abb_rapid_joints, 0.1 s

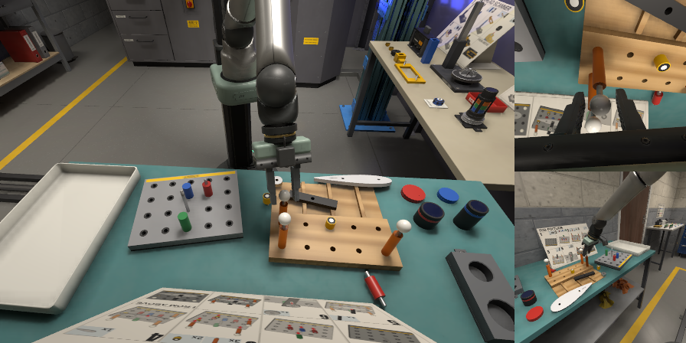R joints -4 42 -14 88 22 24 -17, 725 -64 121, 47 -4 -88, 9 100 0, 38. Torso joints 505. Base. Camera 1044 -209 538, -69 19 -70, 27 96 -1
MoveAbsJ [-4.4,42.2,-14.4,87.6,22.3,24.3,-16.8], vmax, fine, tool0;
g_MoveTo 37.9;
Set_torso [505.1];
Set_base [0.0,0.0,0.0];

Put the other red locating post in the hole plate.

MoveAbsJ [-6.8,39.2,-16.9,83.6,20.0,31.5,-14.1], vmax, fine, tool0;
